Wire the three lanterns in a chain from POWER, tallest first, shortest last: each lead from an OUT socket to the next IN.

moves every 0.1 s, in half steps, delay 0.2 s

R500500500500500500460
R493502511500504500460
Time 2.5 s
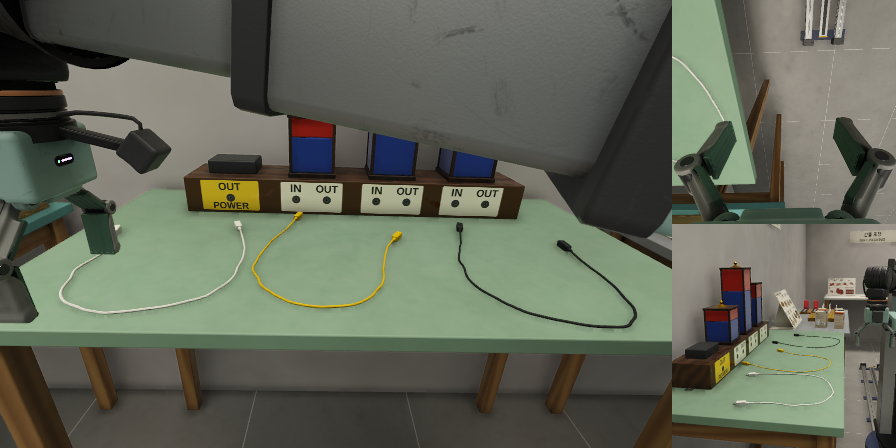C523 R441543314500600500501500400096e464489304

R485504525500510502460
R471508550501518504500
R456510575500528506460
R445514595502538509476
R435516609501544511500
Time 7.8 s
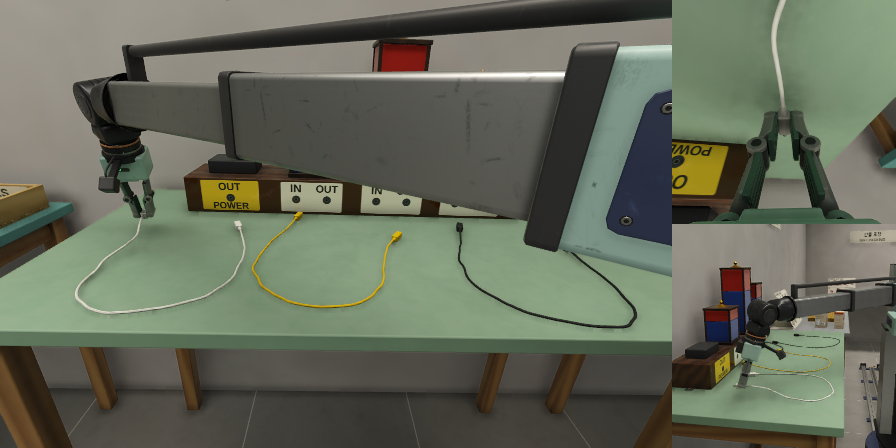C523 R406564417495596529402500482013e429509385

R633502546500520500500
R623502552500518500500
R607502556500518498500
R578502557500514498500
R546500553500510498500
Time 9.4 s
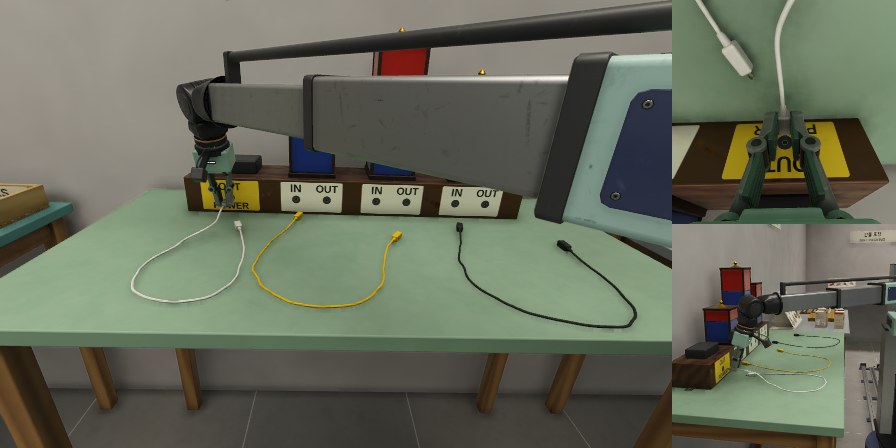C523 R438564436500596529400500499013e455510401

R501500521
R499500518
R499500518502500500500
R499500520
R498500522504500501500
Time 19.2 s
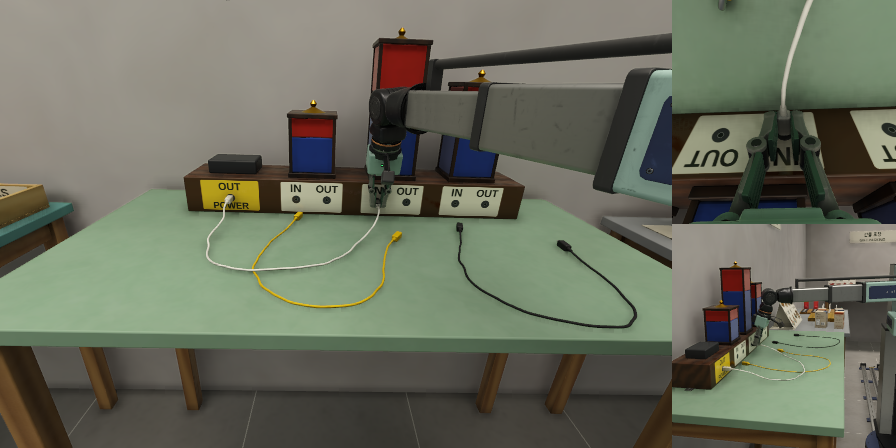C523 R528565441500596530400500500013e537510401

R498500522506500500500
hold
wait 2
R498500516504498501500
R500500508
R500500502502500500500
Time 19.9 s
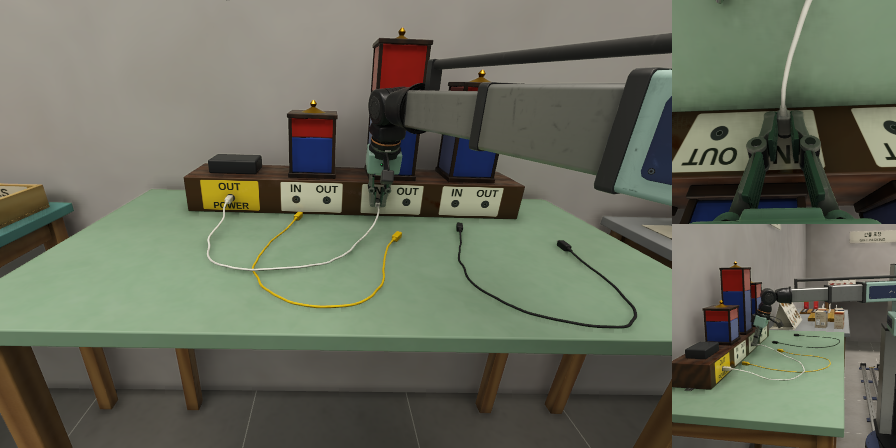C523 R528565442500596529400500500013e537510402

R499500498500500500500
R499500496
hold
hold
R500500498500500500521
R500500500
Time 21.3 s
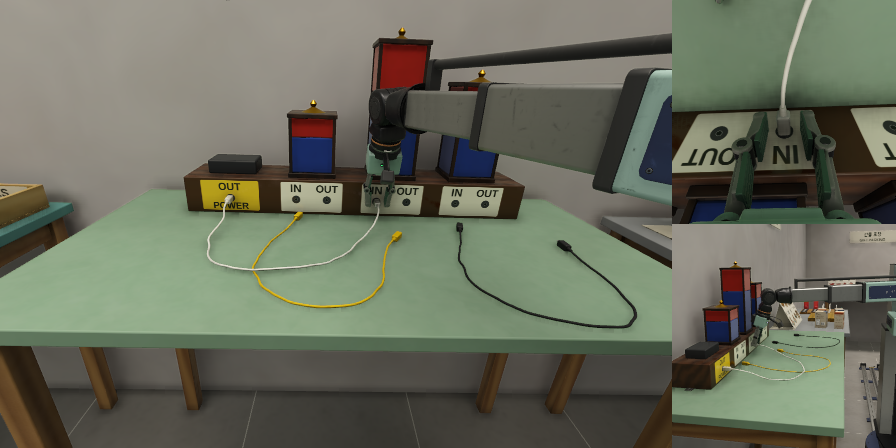C523 R528565442500596530400500500034e537510402

R535450476500506500500
R565448465500512500500
R598460457500518500500
R620474452500522500500
R634490452498524500500
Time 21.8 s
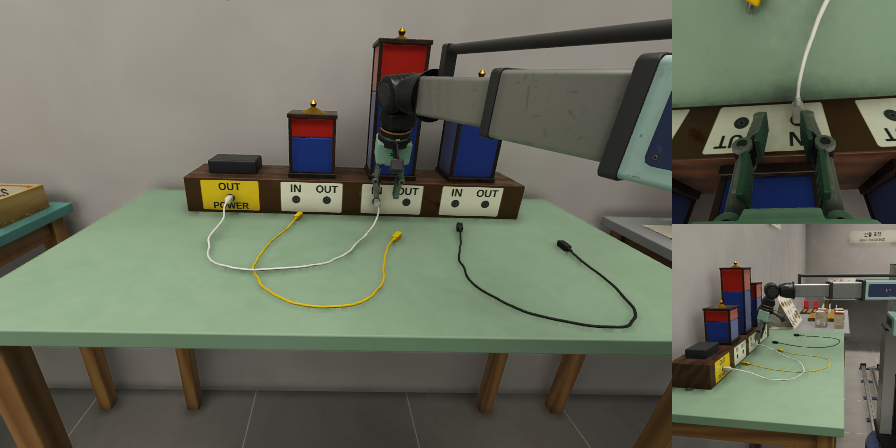C523 R536557437501595530400500505034e544503397

R638500453498526500500
R636510452500526500500
R627516454500524500500
R609522460500520498500
R587524468500516498500
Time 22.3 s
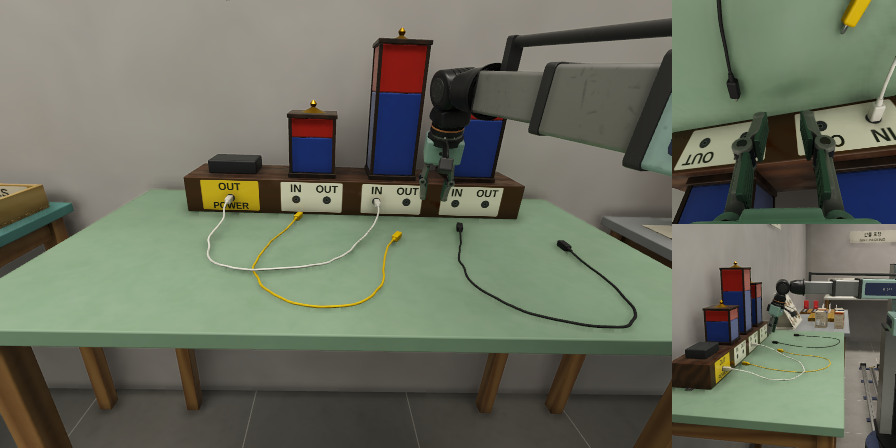C523 R563556428506596529402499521034e565503387

R553518478
R528510489500506500500
hold
hold
hold
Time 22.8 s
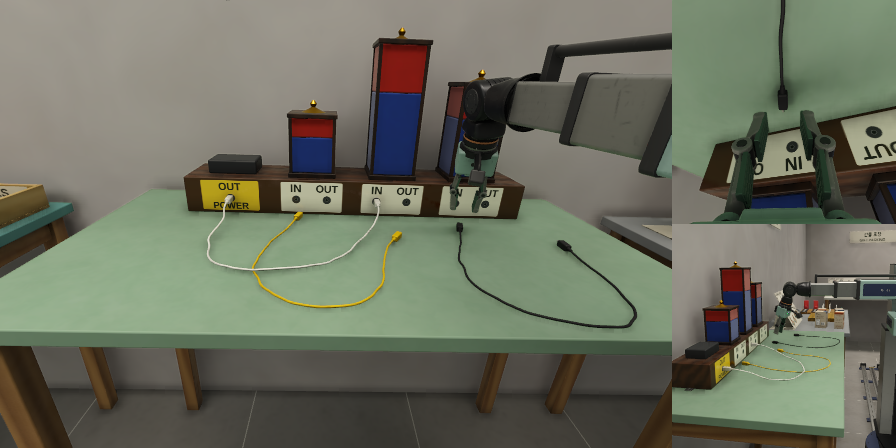C523 R574559423508596528404500528034e573505382

hold
R501514504
R504530509
R504552516
R506564518
R506562518
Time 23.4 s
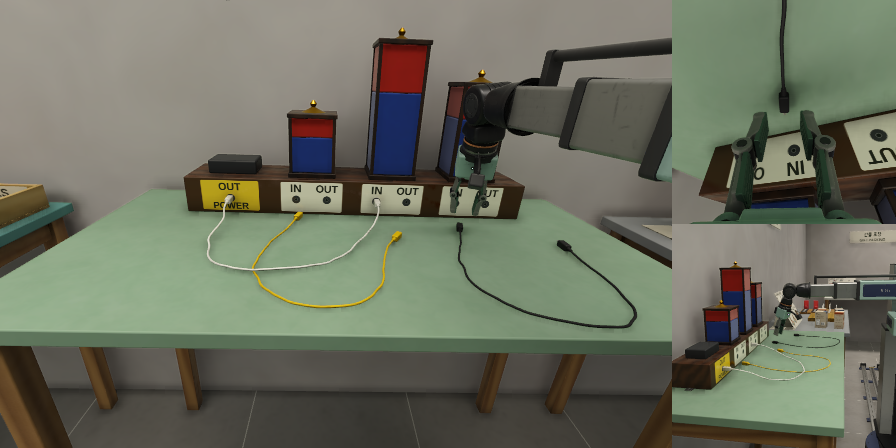C523 R575562424508596528404500529034e574507383

R505552514
R504532509
hold
R500506502
R500502502500500500466
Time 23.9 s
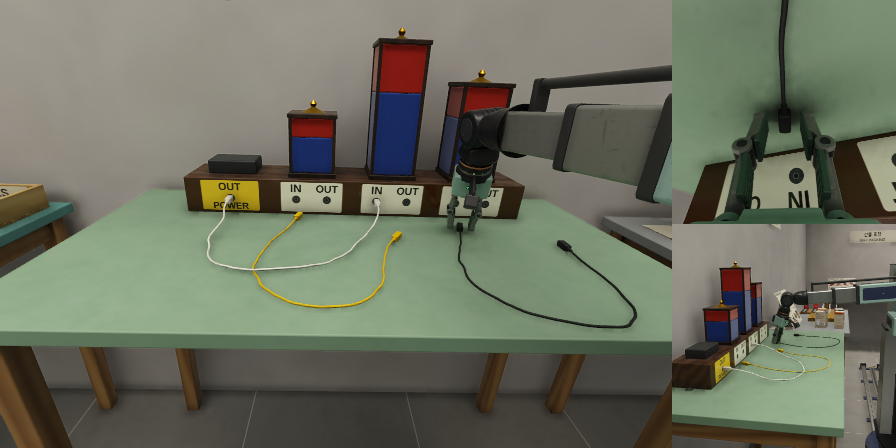C523 R576573427508596528404500529034e574516386

hold
R500500500
hold
hold
hold
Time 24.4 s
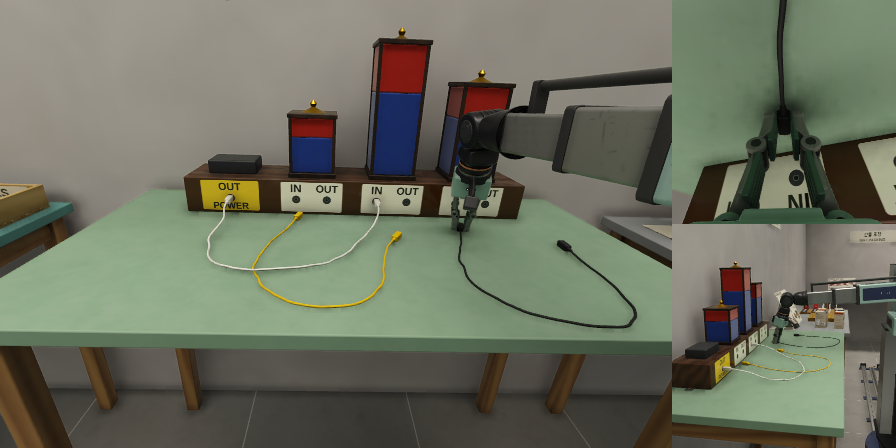C523 R576573427508596528404500529013e574517387

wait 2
R496486501
R489470503500496500500
R467458506500490500500
R446454511500482500500
R417464516500474500500
R396476519500468500500
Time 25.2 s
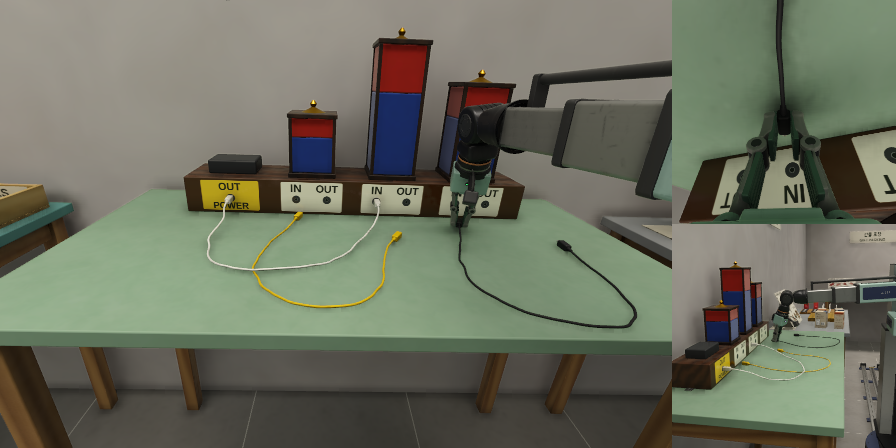C523 R573568428507596528403500526013e572512387

R389490521500466500500
R395498525500468500500
R417500526500476500500
R440502526500484500500
R466500520500490500500
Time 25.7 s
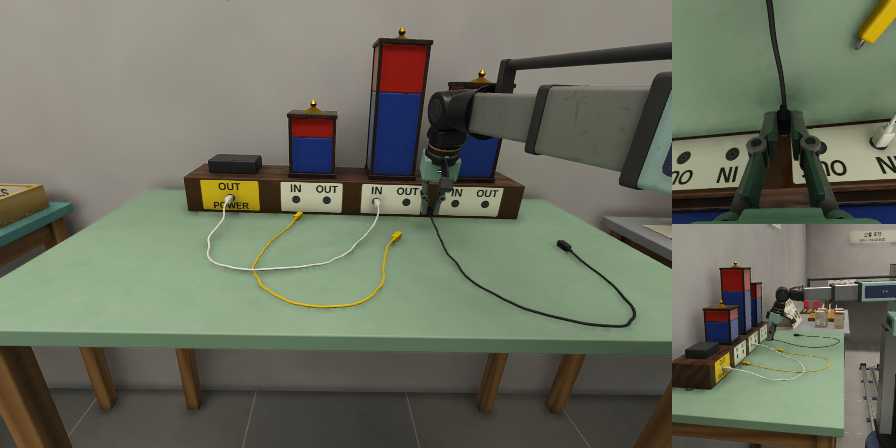C523 R553565432502596529400500505013e557510391

hold
hold
hold
hold
R500500508
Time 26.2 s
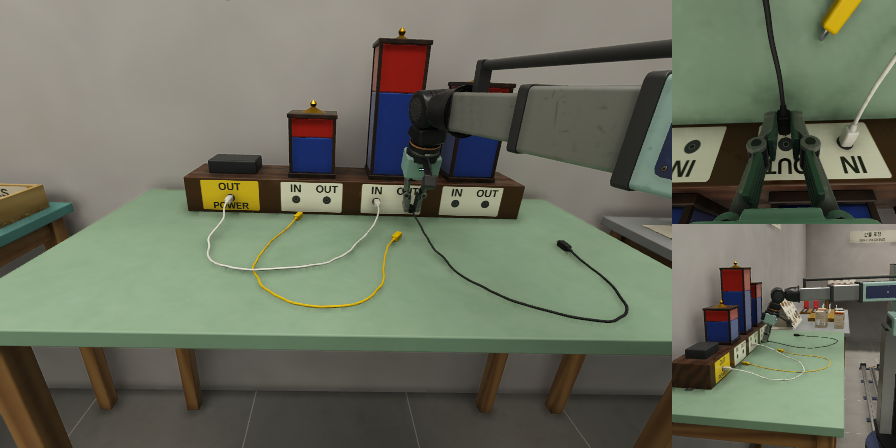C523 R547565435500596529400500499013e554510394

R500500516
R500500525
R499500527
R500500525
R498500522
R499500520502500500500
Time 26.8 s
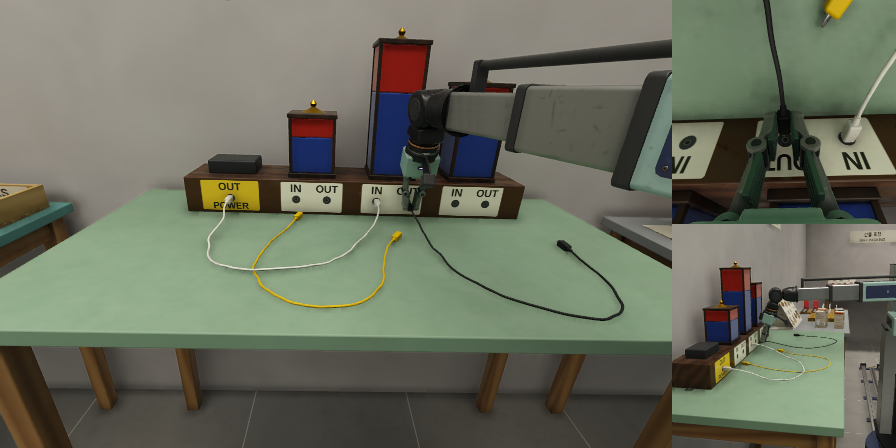C523 R547565438500596529400500499013e554510397

R499500518
R499500520504500501500
R500500523
R499500527
R499500527504500499500
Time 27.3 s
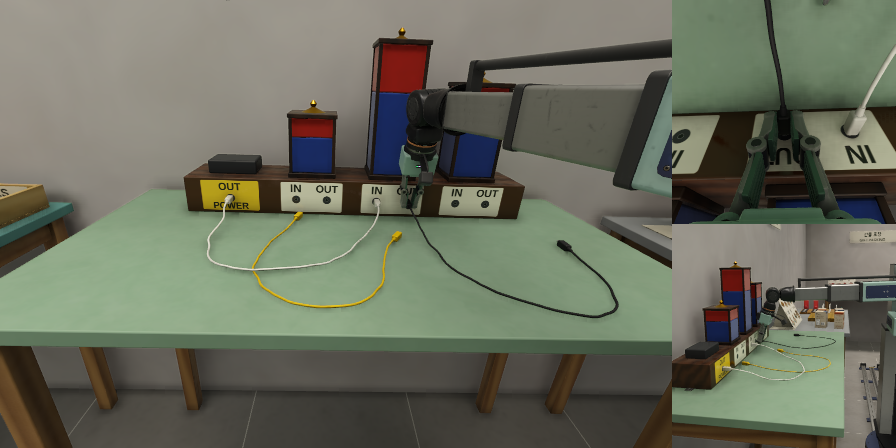C523 R547565441500596529400500500013e554510401

hold
hold
hold
R500500516
R499500510504500501500
R500500502502500500500
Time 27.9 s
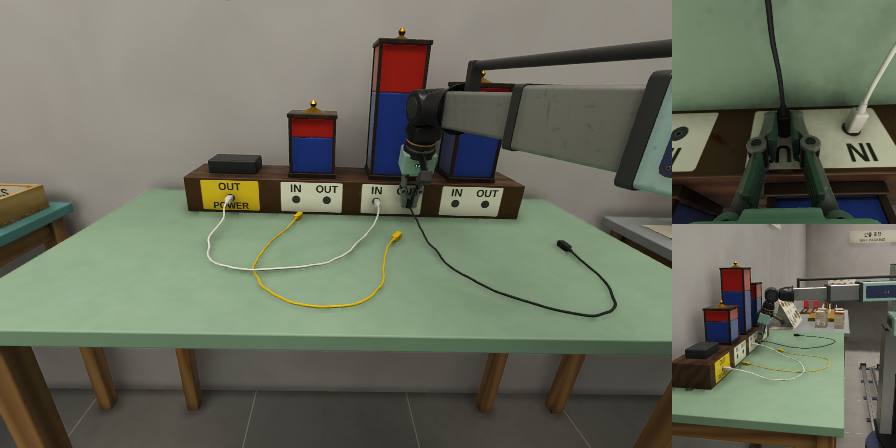C523 R547565442500596529400500499013e554510402

R499500498
R499500496
hold
R501500496
hold
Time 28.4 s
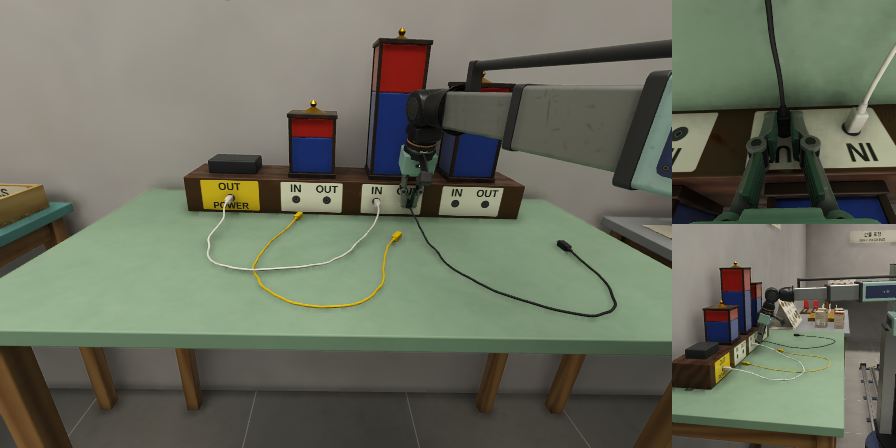C523 R547565442500595530400500499013e554510401

hold
R500500498498500500521
R500500500
hold
hold
hold
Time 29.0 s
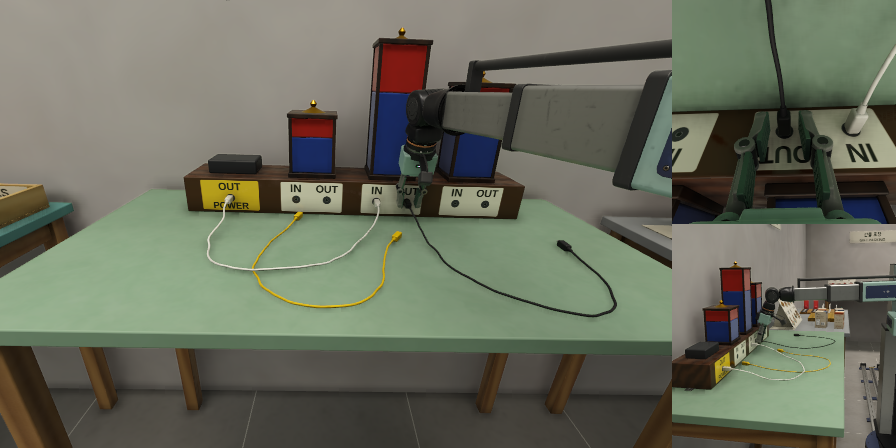C523 R547565442500596529400500499034e554510401

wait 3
R503482495
R510464486
R535450470
R563448454500502500500
R595460442
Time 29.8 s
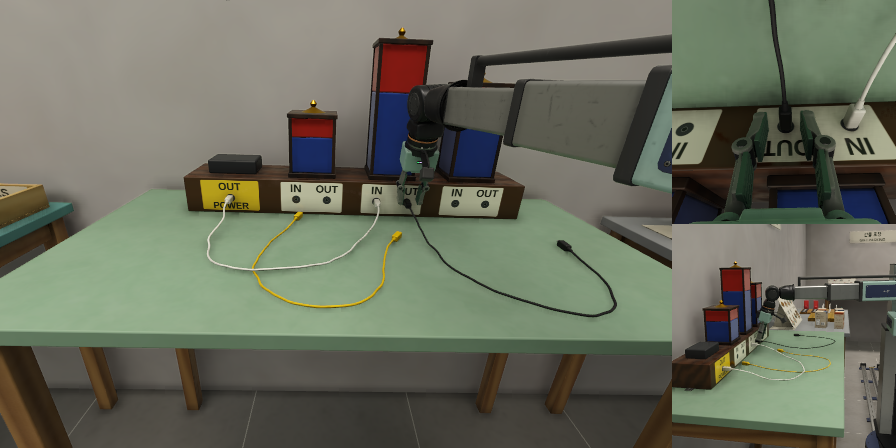C523 R549560440500596529400500499034e555506399

R617474437
R628488434
R633496433500502500500
R635500433
R635500433500502500500
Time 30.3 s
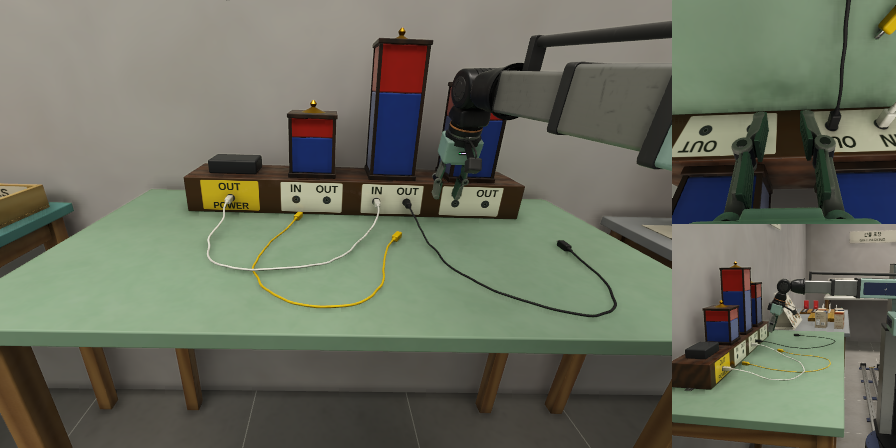C523 R571555428500596529400500500034e574501387

R635500433
R635500433500502500500
R635502433
R634504435
R630510436498502500500
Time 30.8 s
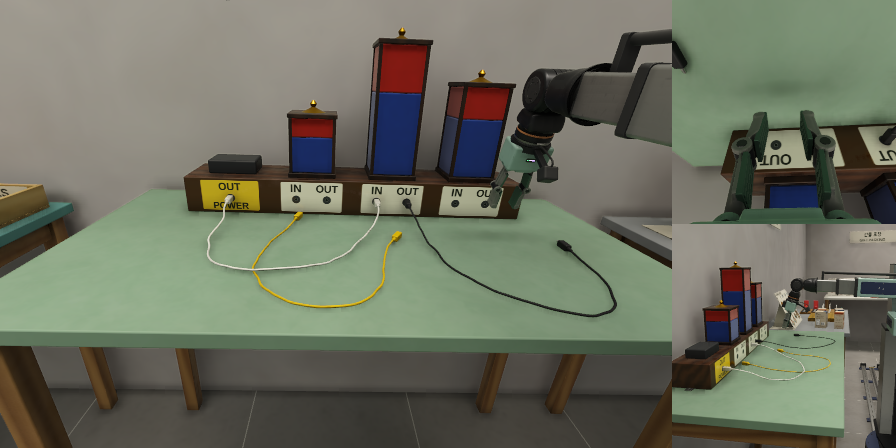C523 R598555415500595530400499501034e597502373

R623516439
R605522446
R581524457500502498500
R553518472
hold
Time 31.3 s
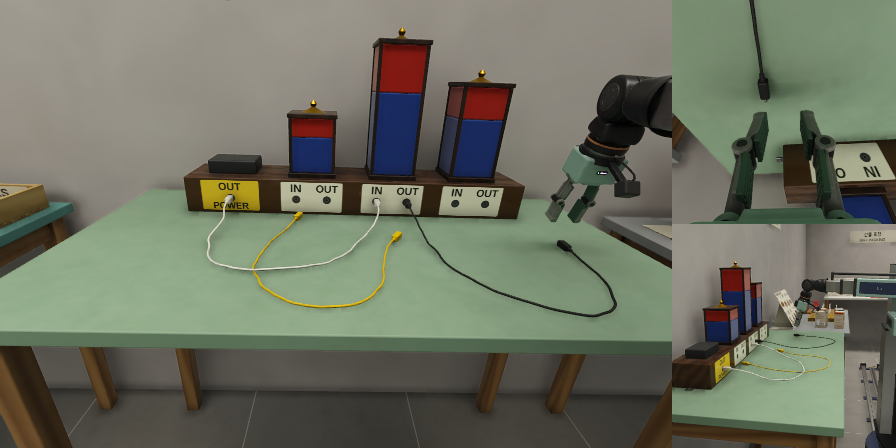C523 R621558404500596529400499502034e616504362

hold
hold
hold
R499516504
R500532508
R500552515
